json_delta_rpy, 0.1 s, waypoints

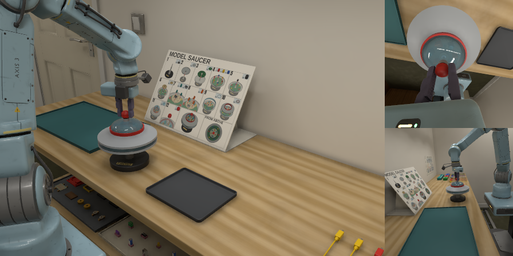R 449 127 170, 0 0 -100, 43 -90 0, 24. Base. Camera -133 -666 552, 67 62 -41, 68 -74 0

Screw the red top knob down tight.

{"arm": {"position": {"x": 0.0, "y": 0.1, "z": 0.0}, "grip": 0.48}, "base": {"forward": 0.0, "left": 0.3, "turn_left": 0.0}}
